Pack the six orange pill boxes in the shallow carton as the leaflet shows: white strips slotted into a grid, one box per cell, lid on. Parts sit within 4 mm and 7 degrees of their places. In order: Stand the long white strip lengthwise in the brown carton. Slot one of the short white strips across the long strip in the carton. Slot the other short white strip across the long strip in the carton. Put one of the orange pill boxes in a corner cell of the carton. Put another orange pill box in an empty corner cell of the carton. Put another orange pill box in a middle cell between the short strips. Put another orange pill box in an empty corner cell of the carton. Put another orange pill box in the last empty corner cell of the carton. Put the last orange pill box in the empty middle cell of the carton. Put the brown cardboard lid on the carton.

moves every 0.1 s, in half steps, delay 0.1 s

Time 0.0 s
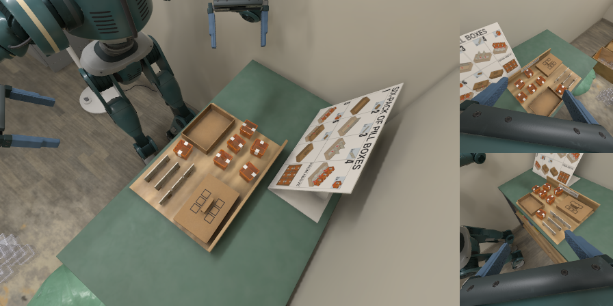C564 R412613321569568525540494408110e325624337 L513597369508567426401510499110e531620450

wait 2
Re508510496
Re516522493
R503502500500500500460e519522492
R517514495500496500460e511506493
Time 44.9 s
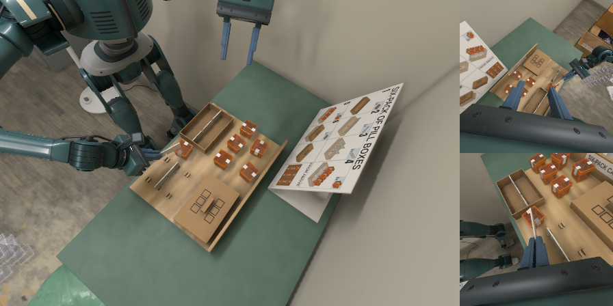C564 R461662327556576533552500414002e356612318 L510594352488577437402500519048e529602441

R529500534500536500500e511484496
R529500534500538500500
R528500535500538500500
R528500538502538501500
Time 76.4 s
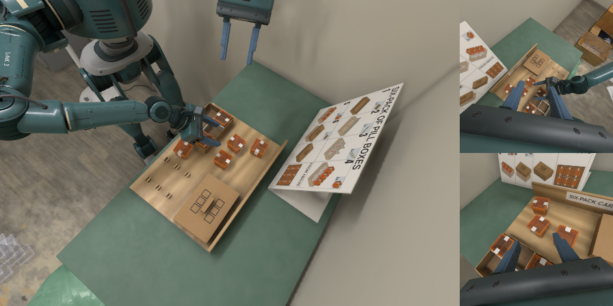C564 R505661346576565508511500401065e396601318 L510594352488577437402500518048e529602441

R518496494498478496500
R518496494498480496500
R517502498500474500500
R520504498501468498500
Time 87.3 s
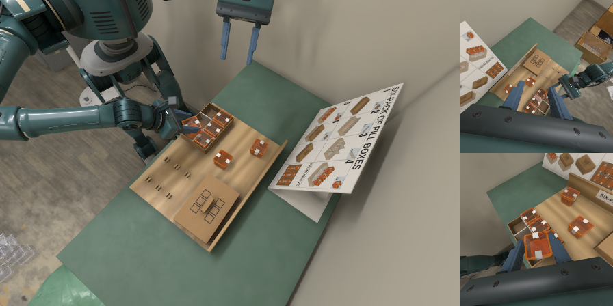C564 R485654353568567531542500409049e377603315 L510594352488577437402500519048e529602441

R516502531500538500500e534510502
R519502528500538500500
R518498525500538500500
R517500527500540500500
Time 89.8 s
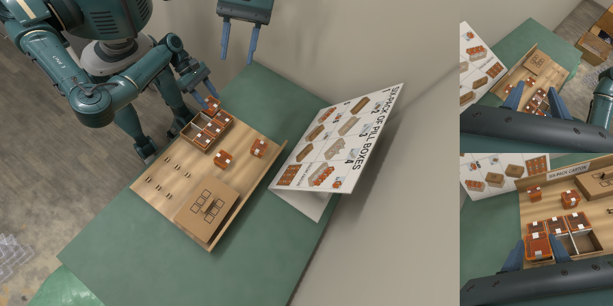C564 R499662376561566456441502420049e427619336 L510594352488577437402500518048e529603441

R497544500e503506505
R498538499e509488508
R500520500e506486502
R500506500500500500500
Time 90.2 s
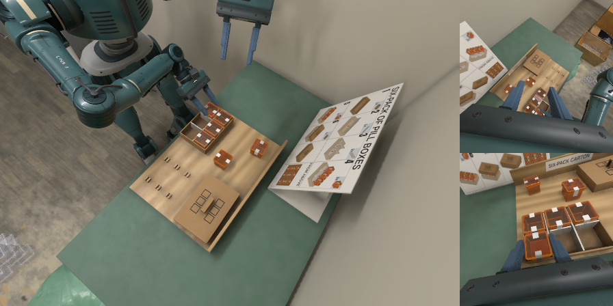C564 R498670376561565456441502420049e428619337 L510594352488577437402500519048e529603441

hold
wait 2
R500502500500500500511
hold
hold
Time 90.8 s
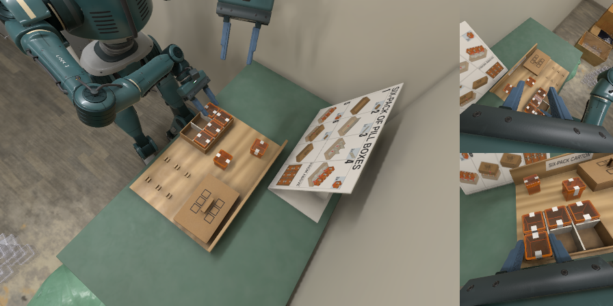C564 R498670377561565456441502420058e428619337 L510594352488577437402500518048e529603441

hold
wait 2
R494476501
R491456495
R500456464500500503500
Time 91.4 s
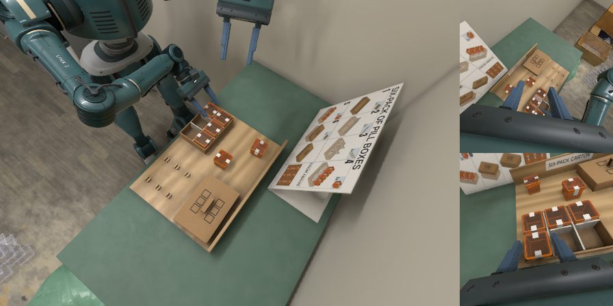C564 R498667376562565456441502420060e427617336 L510594352488577437402500518048e529603441

R511468429502498504505
R518484407503498505500
R522494400
R525498399503498503500
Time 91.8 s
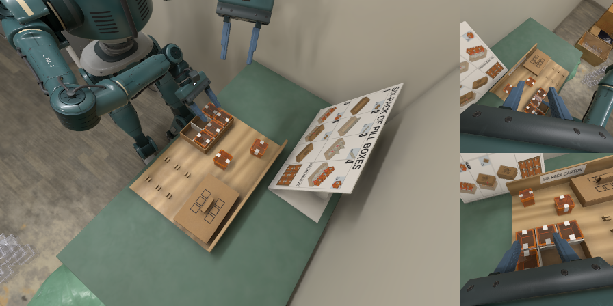C564 R500661361560568457441501419065e417612327 L510594352488577437402500519048e529603441

R525500399503498503500e457482473
R524500404502498504500
R523504408502498504500
R520506424
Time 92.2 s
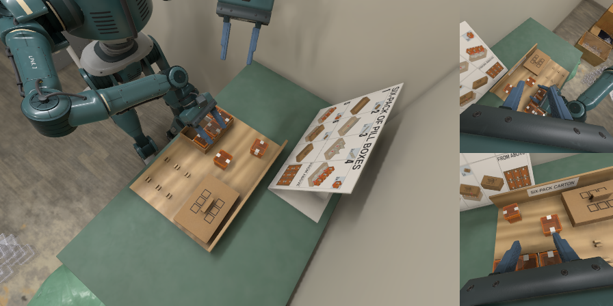C564 R505661343559570459442501418065e411610323 L510594352488577437402500518048e529603441

R515510440502500501500
R510512465
R507512485
hold
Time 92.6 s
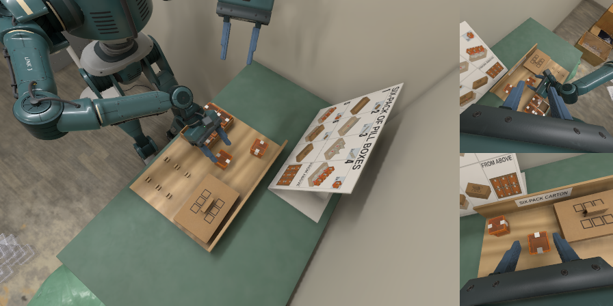C564 R509663329558571460443501418065e409611322 L510594352488577437402500518048e528603441

hold
hold
hold
hold
R504514498
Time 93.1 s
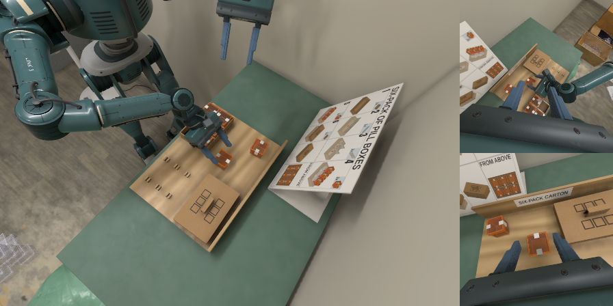C564 R509664329558571460443501418065e409611322 L510594352488577437402500519048e529603441

R507528498500498500500
R507532495
R505526494500500500460
R504518498500500500460
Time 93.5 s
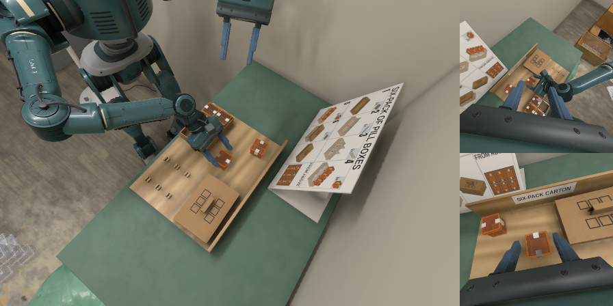C564 R510670328558571461443501418065e410614323 L510594352488577437402500518048e529603441

R503508500500500500460
R500502500500500500460
R500502500500500500490
R500502500500500500490
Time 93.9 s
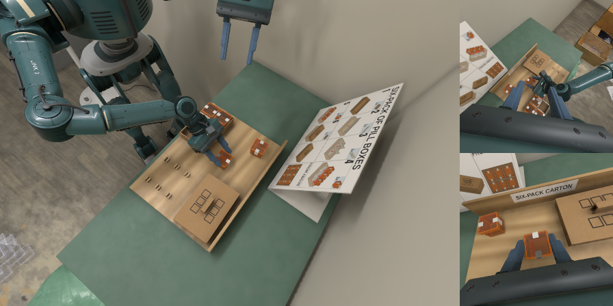C564 R511671328558571461443501418049e410615323 L510594352488577437402500518048e528603441

R500502500500500500490
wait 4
R500480500e501482498
R499456502
R490434510
R474432523
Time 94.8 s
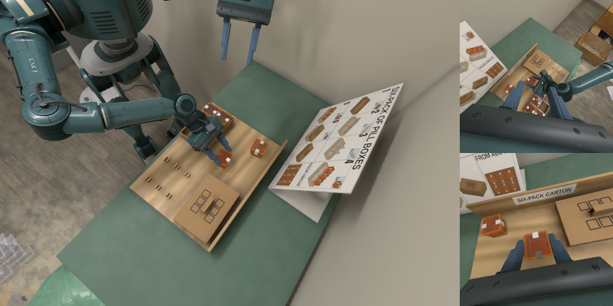C564 R510666328558571461443501418049e410612323 L510594352488577437402500519048e529603441

R457444537500502500500
R443464552e480478489
R435482561500504500500e481484492
R431494563e485494493
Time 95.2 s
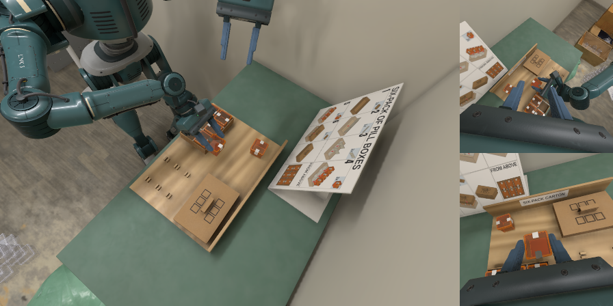C564 R502655336558571460443501418049e405606321 L510594352488577437402500519048e529603441

R434502560502504501500e489502494
R436504557e494502498
R448510545
R461512535499502502500
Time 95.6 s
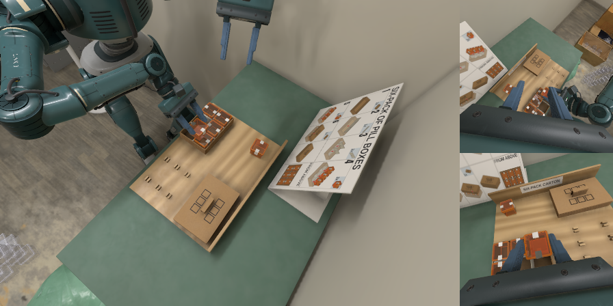C564 R488654349558571459441501419049e402605319 L510594352488577437402500519048e529603441

R479514519
R491512508
R499508502
hold
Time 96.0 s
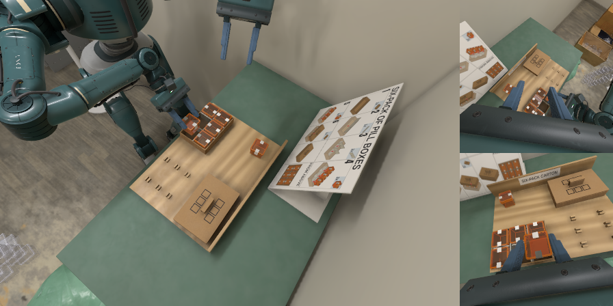C564 R482657354557571458440501420049e403607320 L510594352488577437402500518048e529603441

hold
hold
hold
R500512500
R500528500500500497500
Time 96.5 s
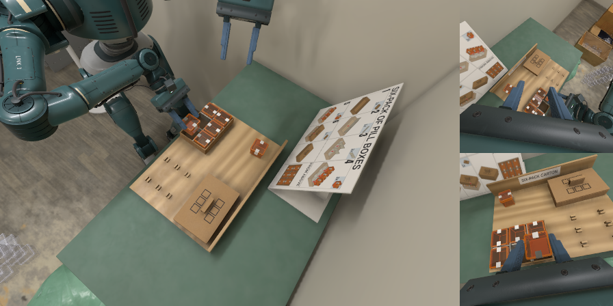C564 R482658354557571458440501420049e403608320 L510594352488577437402500518048e529603441

R499542502
R499546502
R499544502e503520503
R500536500500498500500e502512501
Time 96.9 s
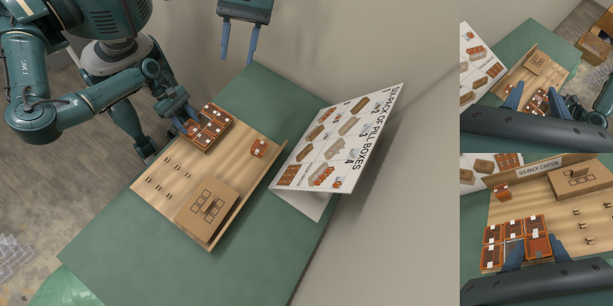C564 R482666354558570458440501420049e403613320 L510594352488577437402500518048e529603441

R500522500
hold
hold
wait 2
R500502500500500500511
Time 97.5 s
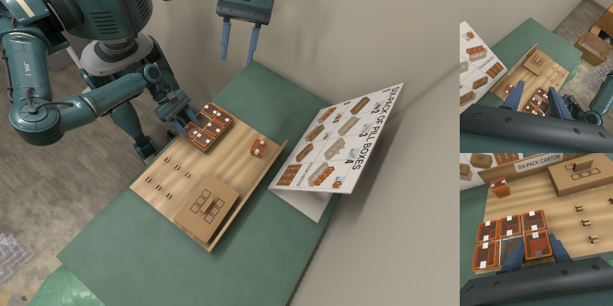C564 R482670354558570459441501419049e403614320 L510594352488577437402500518048e528603441

hold
hold
hold
hold
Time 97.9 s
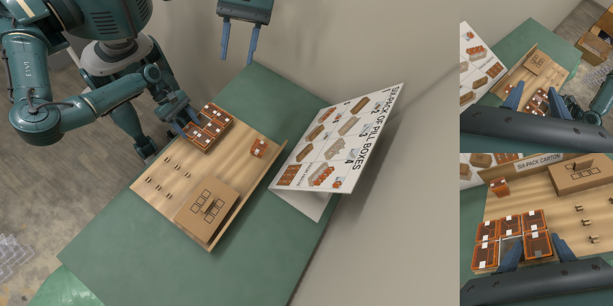C564 R482670354558570459441501419060e403615320 L510594352488577437402500518048e528603441

hold
R497476503
R502454504502500501500
R532452498503498505500
R571466488504496508505
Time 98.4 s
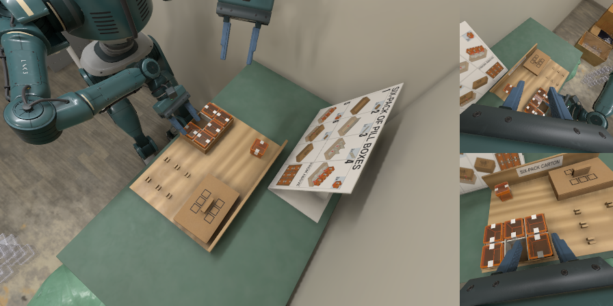C564 R484663354557572460441501419060e404611320 L510594352488577437402500519048e528603441

R595482481505494509500
R600494478508494509500e550486525
R601498476508494509500e557486531
R603500475505494509500
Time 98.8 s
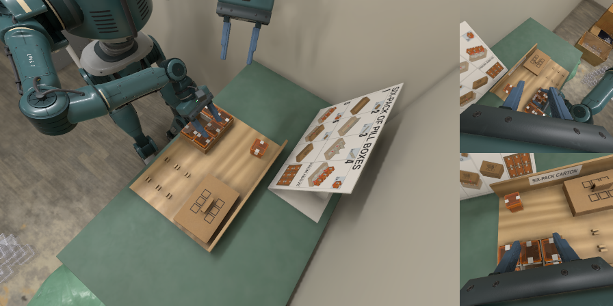C564 R505660350553578466445501417065e415607326 L510594352488577437402500518048e529602441

R603502475505494509500
R603498475507494508500
R598502477507494508500
R592504479505494509500
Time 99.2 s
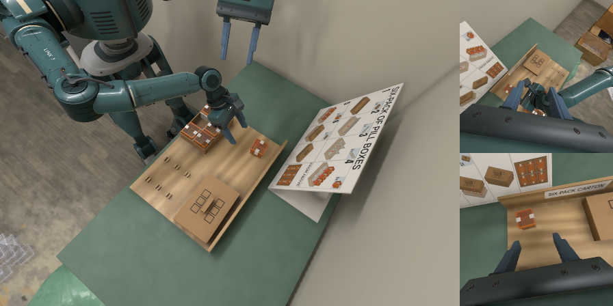C564 R527661345548583472448501414065e429608336 L510594352488577437402500518048e528603441

R579506482504494508500
R562508483502496504500
R537510489
R515514494500500500500
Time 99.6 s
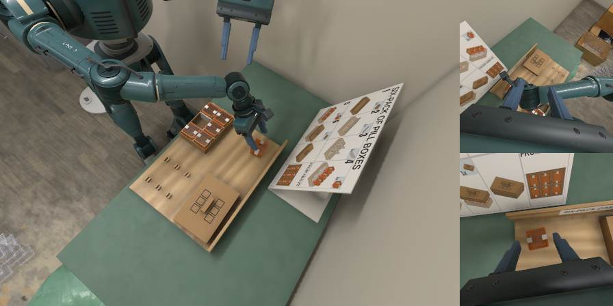C564 R540662342545586476451501413065e439610348 L510594352488577437402500518048e529603441

R505510497
R501504498
hold
hold
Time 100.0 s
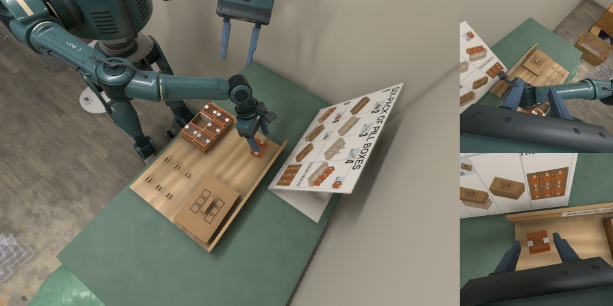C564 R541664341545586476451501413065e441611351 L510594352488577437402500518048e528603441

hold
R501514498
R503530497
R504536498499498502500
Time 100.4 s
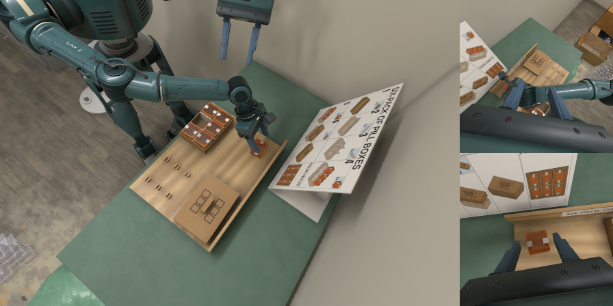C564 R541667341545586476451501413065e441613352 L510594352488577437402500518048e528603441

R504530498500498500460
R503518500500500500460
R501508498500500500460
R502502501500500500460
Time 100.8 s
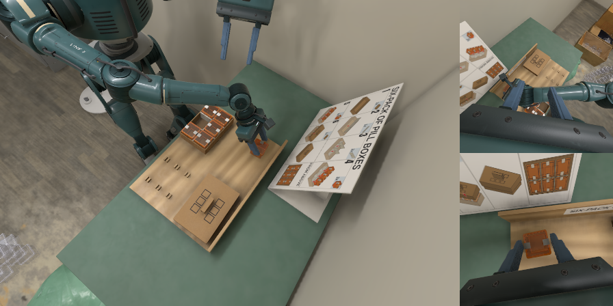C564 R542671341545586476451501413050e442615354 L510594352488577437402500518048e529603441

R500502500500500500490
R500502500500500500490
R500502500500500500490
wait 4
R500476500
R497448500500498500500
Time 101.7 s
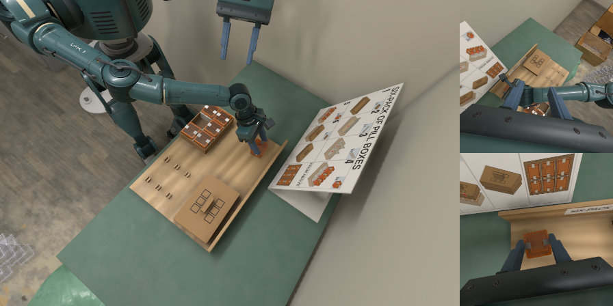C564 R542671341545586476451501413049e442615353 L510594352488577437402500518048e528603441

R488428506500490500500
R476426514500480500500
R465448518502472501500
R457474522502464501500
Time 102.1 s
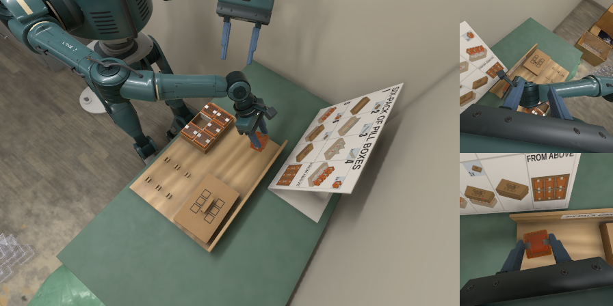C564 R538656343547586480460501408049e436607344 L510594352488577437402500519048e528603441

R453494524502462501500
R451498525502462501500
R453502526500462503500
R453502526499460502500
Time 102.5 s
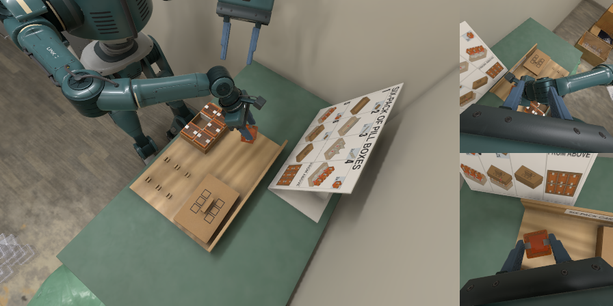C564 R528654348551586494487501401049e426608333 L510594352488577437402500519048e529603441

R453502526500462500500
R453500524502462501500
R453500524502462501500
R453500524502462501500
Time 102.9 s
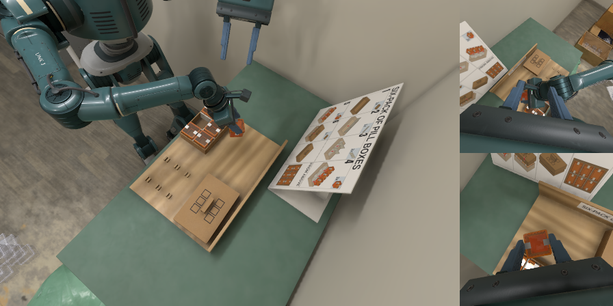C564 R519654352551586506512500401049e419609328 L510594352488577437402500519048e529603441

R454500525502462501500
R453500526500462500500
R451500525500462500500
R453500524502462501500
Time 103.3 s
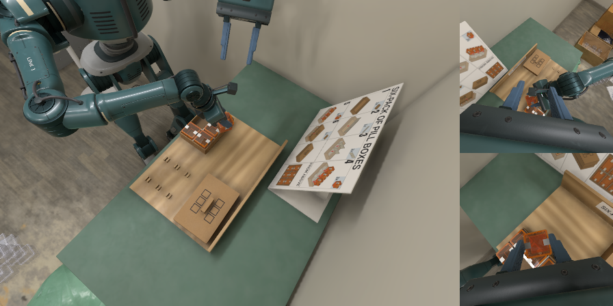C564 R509654357547586519539499408049e412611324 L510594352488577437402500519048e529603441

R453500524502462501500
R453500524500462500500
R454500525500464500500
R457502522502466501500
